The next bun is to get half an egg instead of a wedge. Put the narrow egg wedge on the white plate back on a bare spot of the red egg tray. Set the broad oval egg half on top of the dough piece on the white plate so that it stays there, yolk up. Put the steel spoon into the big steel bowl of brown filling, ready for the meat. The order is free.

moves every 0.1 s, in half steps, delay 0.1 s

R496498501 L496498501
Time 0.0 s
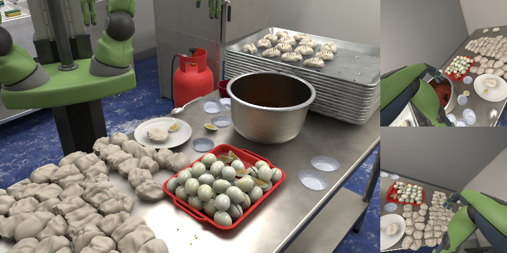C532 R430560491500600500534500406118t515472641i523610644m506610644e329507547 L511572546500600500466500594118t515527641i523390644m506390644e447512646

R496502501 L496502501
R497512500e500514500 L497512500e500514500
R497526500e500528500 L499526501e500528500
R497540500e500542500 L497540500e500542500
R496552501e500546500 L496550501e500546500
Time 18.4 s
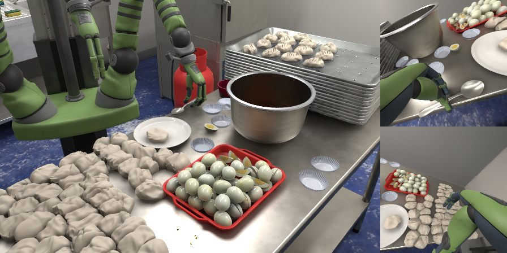C532 R430597491500600500534500406118t515472641i523610644m506610644e329544547 L496665559479598499421484559018t515476647i523443644m506443644e446546637

Lt500496500i500506500m500505500
Lt500496500i500506500m500505500
Lt500496500i500506500m500505500
Lt500501500i500501500m500501500
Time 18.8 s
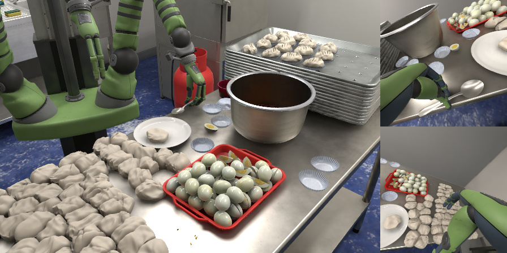C532 R430597491500600500534500406118t515472641i523610644m506610644e329544547 L496665559479598499421484559008t515472647i523450645m506448644e446546637

Lt500495500i499503498m500501499
Lt501490500i498505497m500502498
L499496501t501486500i498507497m500503498
L500490500t501488499
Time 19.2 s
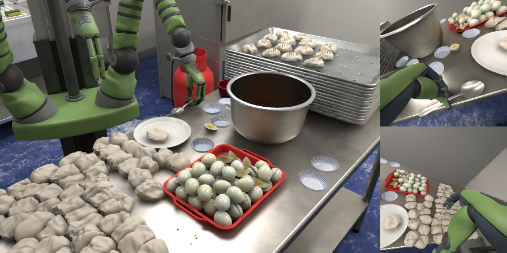C532 R430597491500600500534500406118t515472641i523610644m506610644e329544547 L496665559479598499421484559007t515472647i523451644m506449644e446546637

L500482500i499507497m499504498
L501470499m499505498
L503458497
L504452496
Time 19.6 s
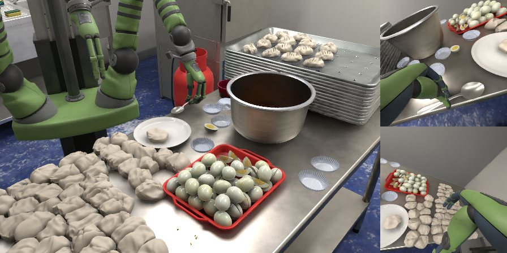C532 R430597491500600500534500406118t515472641i523610644m506610644e329544547 L496663559479598499421484559006t515470646i523451644m506449644e445547639

L504452496
L503460497
L500470497
L499484499
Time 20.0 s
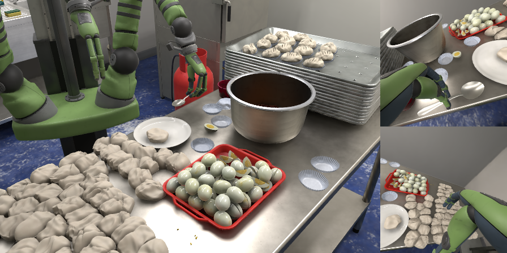C532 R430597491500600500534500406118t515472641i523610644m506610644e329544547 L497654558479598499421484559006t515470646i523451644m506449644e443548644

hold
hold
L506486497
L513472491502500496500
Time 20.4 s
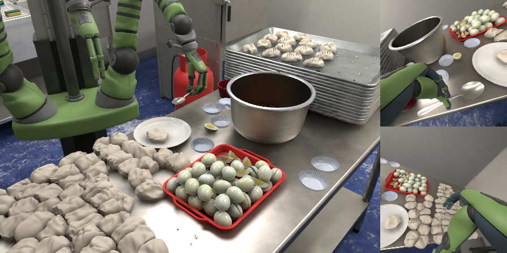C532 R430597491500600500534500406118t515472641i523610644m506610644e329544547 L498653558479598499421484559006t515470646i523451644m506449644e443548644

L528452480503502494500
L539436472505502493500
L552416462505502490500
L560404458505502487500
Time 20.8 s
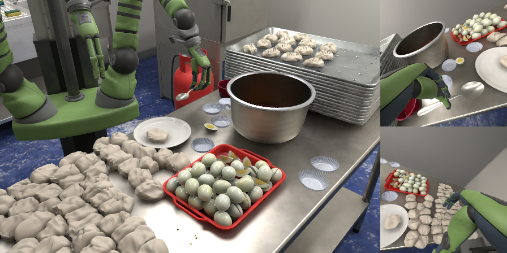C532 R430597491500600500534500406118t515472641i523610644m506610644e329544547 L503645555482598500421485559006t515470646i523451644m506449644e444548643

L563398456505504487500
L563398456506504489500
L567402454508504488500
L571410450506502486500
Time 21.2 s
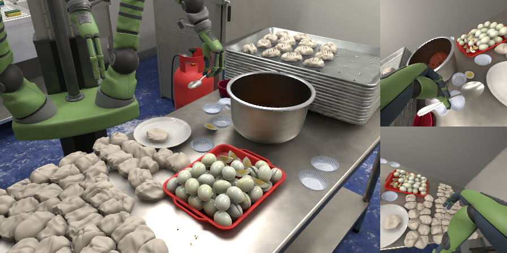C532 R430597491500600500534500406118t515472641i523610644m506610644e329544547 L515627547489599504421489560006t515470646i523451644m506449644e448547637

L581428444506504486500
L590446438506504486500
L597468434508504485500
L600484432506502483500
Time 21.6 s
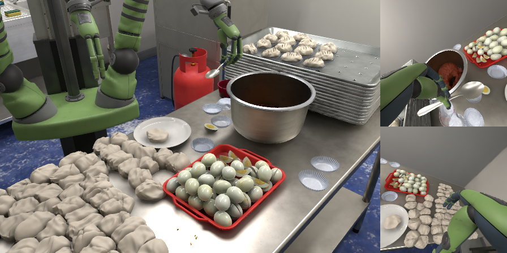C532 R430597491500600500534500406118t515472641i523610644m506610644e329544547 L533613535498600510422493562006t515470646i523451644m506449644e459547621

L603494432505502485500
L602502433506504486500
L599518439506504486500
L590540447505502487500
